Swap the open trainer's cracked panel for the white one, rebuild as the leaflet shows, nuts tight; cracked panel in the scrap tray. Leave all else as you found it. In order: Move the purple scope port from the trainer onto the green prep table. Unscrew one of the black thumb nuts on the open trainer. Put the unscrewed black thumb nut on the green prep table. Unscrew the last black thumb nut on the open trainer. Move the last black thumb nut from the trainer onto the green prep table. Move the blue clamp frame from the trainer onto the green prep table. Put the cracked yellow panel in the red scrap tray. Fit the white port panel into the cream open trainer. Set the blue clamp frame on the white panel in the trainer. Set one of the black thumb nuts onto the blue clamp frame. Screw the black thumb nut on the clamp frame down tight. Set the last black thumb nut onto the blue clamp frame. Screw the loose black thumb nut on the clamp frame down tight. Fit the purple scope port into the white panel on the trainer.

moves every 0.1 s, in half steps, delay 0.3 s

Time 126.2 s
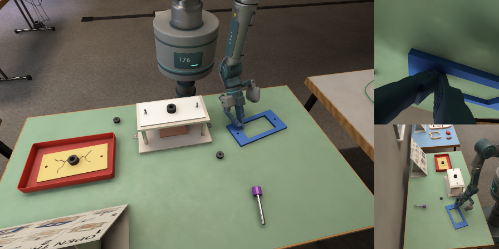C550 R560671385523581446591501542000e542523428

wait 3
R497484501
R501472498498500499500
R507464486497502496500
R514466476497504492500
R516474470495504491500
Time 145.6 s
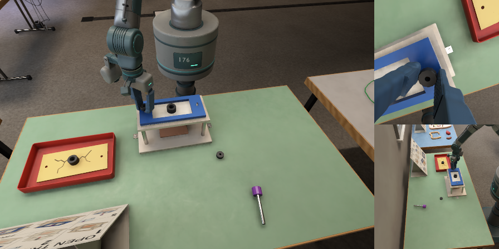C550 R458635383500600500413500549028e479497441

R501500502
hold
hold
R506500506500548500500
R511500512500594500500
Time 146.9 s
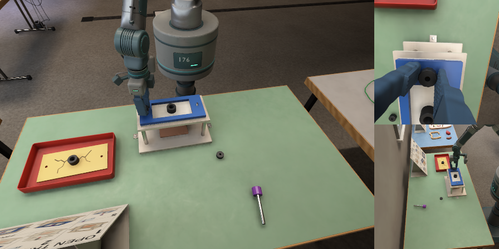C550 R462636384499600500530500596028e481497441

R511500488497622497500
R507500488497622498500
R504500486498622499500
R501500486498622498500
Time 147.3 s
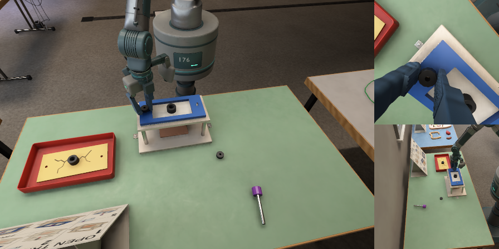C550 R465636383499600501591500541028e482497440

R498500488498622498500
R494500489498622498500
R491500491497622499500
R490500493497622500500
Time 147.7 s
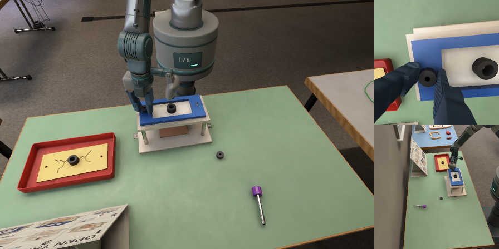C550 R465636380500600501591501459028e482499439

R487500496499622499500
R487500499498622499500
R485500501498622499500
R485500505498622502500
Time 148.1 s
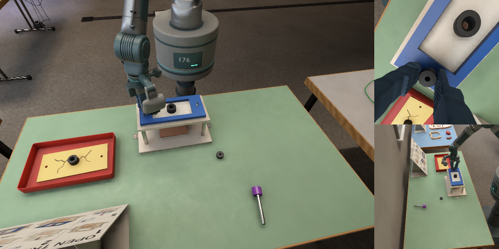C550 R463636378500600501530501405028e481500438

R487500508498622502500
R489498512500622500500
R490496515500622500500
R492496515500622500500
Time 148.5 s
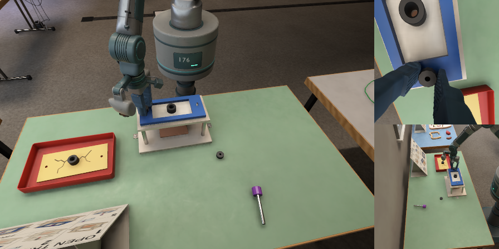C550 R460636378500600500449501414028e479500438

R496494517502620501500
R499492517502612501500
R502492513502574500500
R502492508500532500500
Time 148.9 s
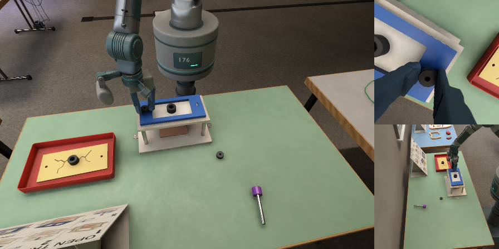C550 R458636380500600500402500482028e478499439

hold
hold
R500494502502490500510
R498494500500476500500
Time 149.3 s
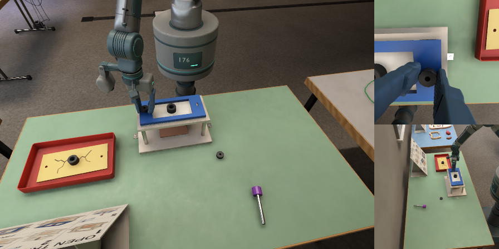C550 R458636381500600500401500515028e479498440

R497496494500440500500
R499496490500404500500
R505498484500384500500
R510498484500380502500
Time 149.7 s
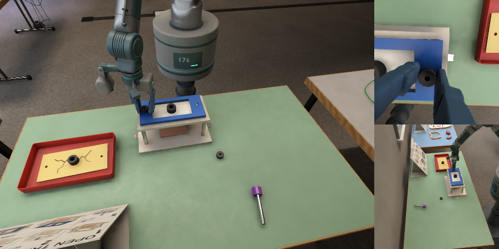C550 R457636381500600500400500497038e478499440

R514498489499380502500
R516498492500380500500
R517498496500380500500
R519498497500380500500
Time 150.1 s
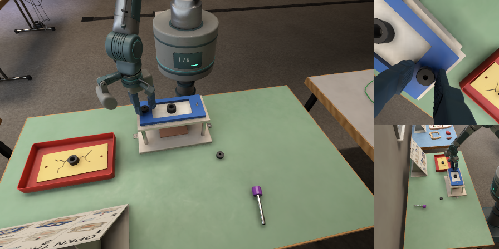C550 R459636378500600500434500425038e479500438

R520496502498382501500
R520496504500382500500
R519496510500380500500
R517498512500380500500
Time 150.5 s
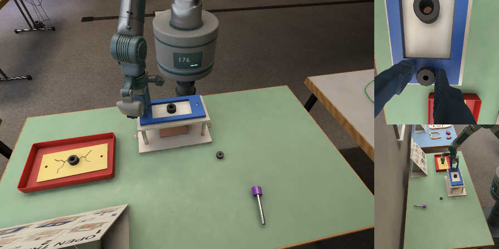C550 R462636377500600500511500401038e481500438

R512498514500380500500
R511498518500380500500
R507496517500380500500
R504496520500382500500
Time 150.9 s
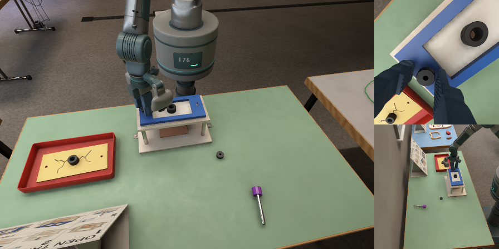C550 R465636379500600500581500442038e483499438

R500498520500382500500
R496498520500382500500
R492498517500380502500
R491496516499380502500
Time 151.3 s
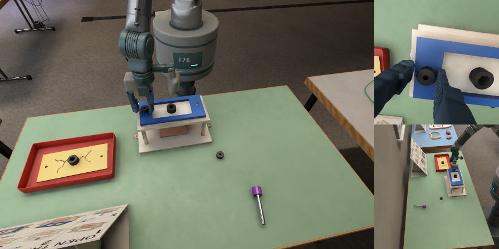C550 R466636382500600500598500521038e483497440

R488496513502380501500
R485496510501380501500
R485498506501380502500
R484498503500380500500
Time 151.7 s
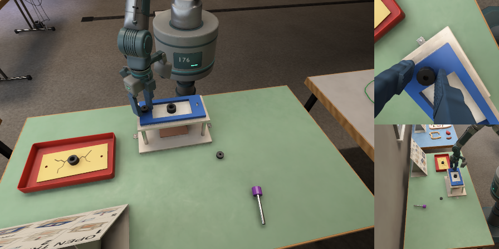C550 R464636385500600500550500587038e481496441

R484498500500380500500
R484498496500382502500
R489498490499380502500
R495496488499388502500
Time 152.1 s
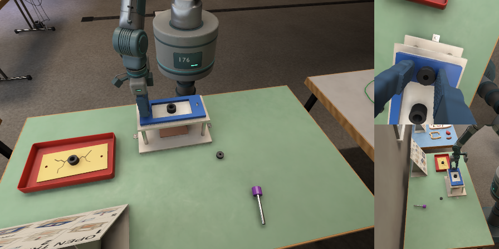C550 R460636385501600501469500595038e479497441

R500498492499426501500
hold
R501498502500496500500
hold
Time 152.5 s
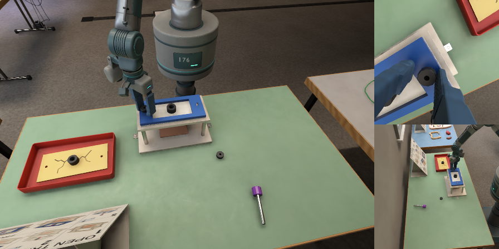C550 R458636383500600501414500551038e479498440

hold
hold
hold
hold
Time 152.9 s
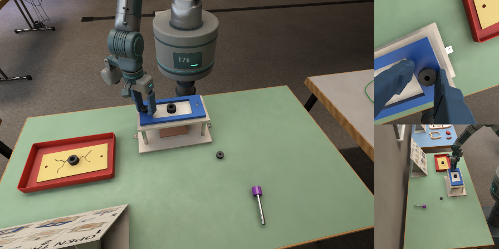C550 R458636383500600501413500549038e479498440

R504496503
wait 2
R504496503500508500462
R505496504500522500500
R508496507500558500500
R511496510500594500500
R513496510499614498500
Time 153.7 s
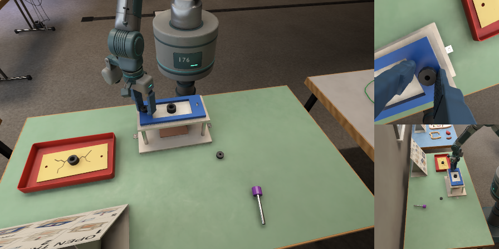C550 R458636383500600501416499555029e479498441

R515496507498620499500
R516496504498620499500
R516496502498620499500
R516496499498620498500
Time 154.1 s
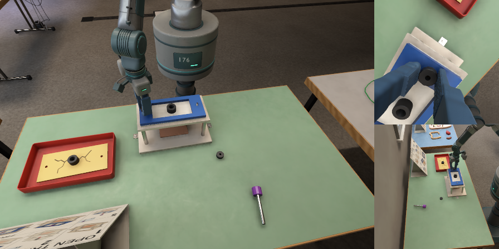C550 R461636384499600501473499596028e480497441

R516496496498620498500
R512496493497620499500
R512496493497620499500
R510496490497620500500
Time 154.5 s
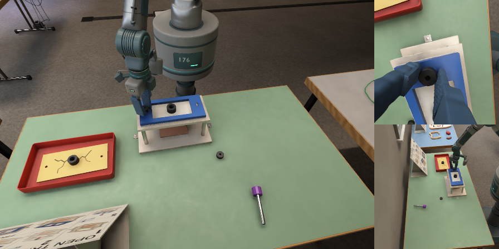C550 R463636384500600501554499584028e482497441

R507496490497620501500
R503496488498620499500
R500496490498620500500
R498496490498620500500
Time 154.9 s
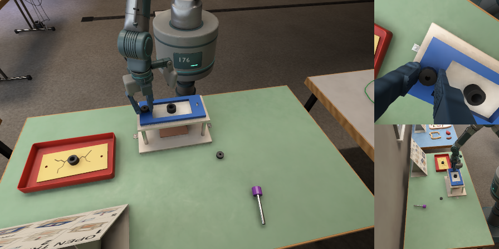C550 R465636381500600501599500517028e482498440

R496496491498618500500
R492496493498620501500
R491496495500620500500
R488496498500620500500
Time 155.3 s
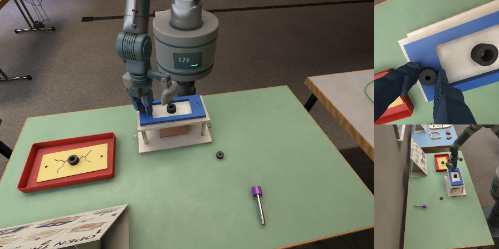C550 R464636379500600501579500438028e482499438

R488496501500620500500
R489496503500620500500
R489496507500620500500
R489496510500620500500
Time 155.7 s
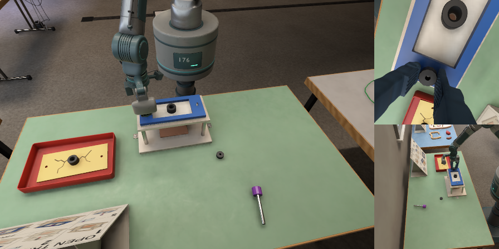C550 R462636377500600500507500400028e481500438

R491496512500620500500
R494496513500620500500
R495496515500620500500
R499496516500620500500
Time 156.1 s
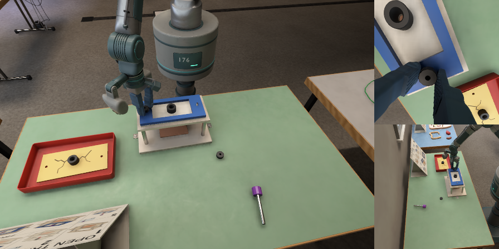C550 R459636378500600500431500428028e479499439

R502496516503612499500
R502496511502574498500
hold
hold
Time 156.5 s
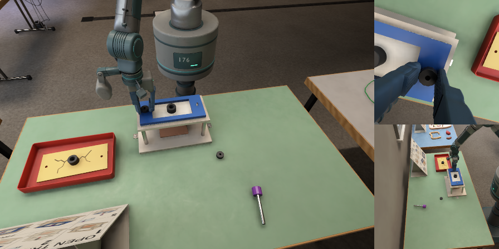C550 R458636381500600500400500501028e479499440

R502496502500500500500
hold
hold
hold
R500496502500492500510
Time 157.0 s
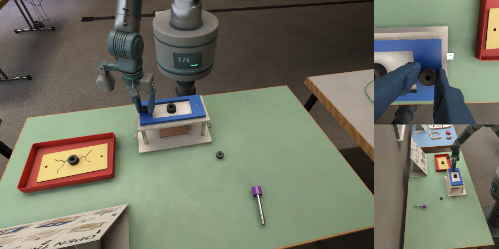C550 R458636382500600500401499515028e479498440

R500496500500478500500
R499496494500442500500
R499496488500406500500
R505498484500384500500
R509498486500380500500
R514498489500380500500
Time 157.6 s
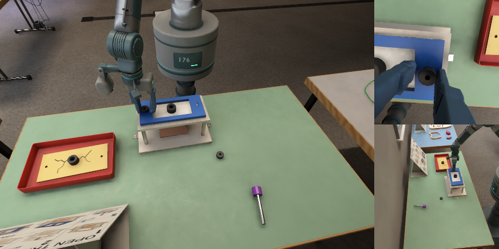C550 R457636381500600501401500488039e478499439

R516498492500380500500
R517498495498380501500
R518498499497380499500
R520496502500380500500
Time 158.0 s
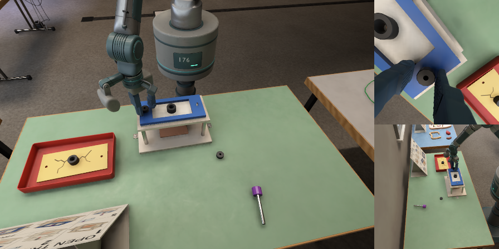C550 R459636377500600501442501419039e480500438

R520496504500380500500
R519496508500380500500
R515498512500382500500
R512498514500382500500
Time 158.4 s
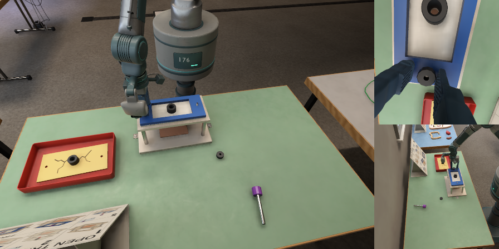C550 R462636377499600500522501402039e482500438

R512498517500380500500
R508496519500380500500
R504496520500380500500
R500498520500382500500
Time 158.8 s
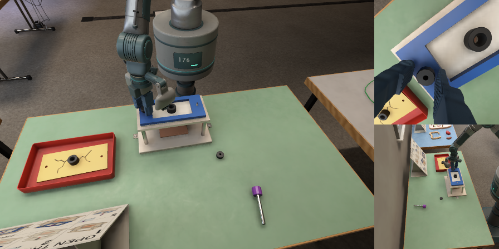C550 R465636379500600500587500450039e483498439

R496498520500380500500
R492498519500380502500
R490496517499380502500
R488496513502382501500
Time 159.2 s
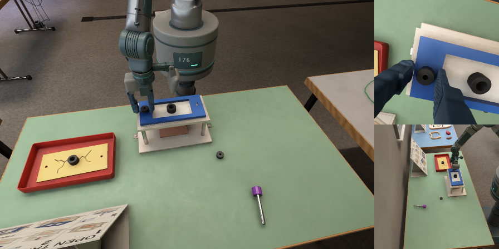C550 R466636382500600500595500531039e482497440

R487498509501380501500
R484498504501380502500
R484498503500380500500
R484496500500382500500
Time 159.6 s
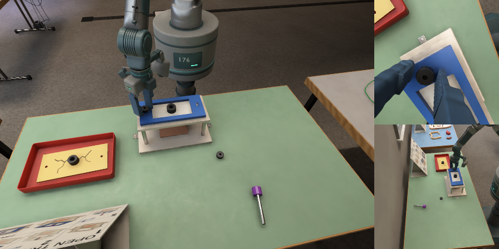C550 R463636385500600500541500591039e481496441

R484498496500380502500
R489498490499380502500
R495498488499388502500
R500496492499428501500
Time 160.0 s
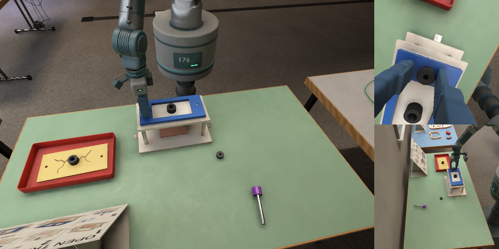C550 R460636385501600501460500592039e479497441

R500496497498470501500
hold
hold
hold
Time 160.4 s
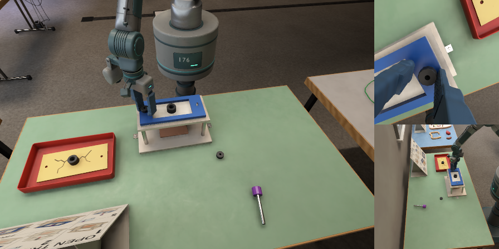C550 R458636383500600501413499550039e479498440

R504498503500508500461
R505498504500522500500
R508498507500558500500
R512498511499594498500
